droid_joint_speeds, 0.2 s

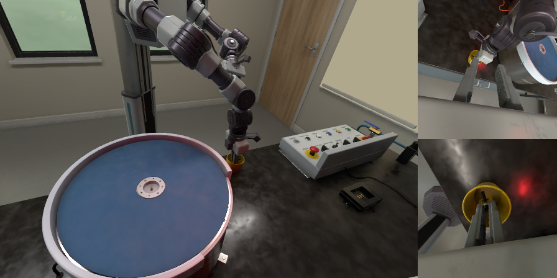R joints 79 28 -126 63 -43 8 -91, 576 -271 41, 6 6 -100, 69 -73 -1, 8. L joints 55 15 -64 111 -52 -44 -73, 507 -151 288, 44 -68 -59, -67 -68 28, 34. Torso joints 867. Camera 661 -908 610, -25 77 -59, 92 37 9

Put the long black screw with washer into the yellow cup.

[-0.21, -0.12, -0.03, -0.32, 0.13, 0.08, -0.08, 1.00, 0.00, 0.00, 0.00, 0.00, 0.00, 0.00, 0.00, 0.68, 0.000]
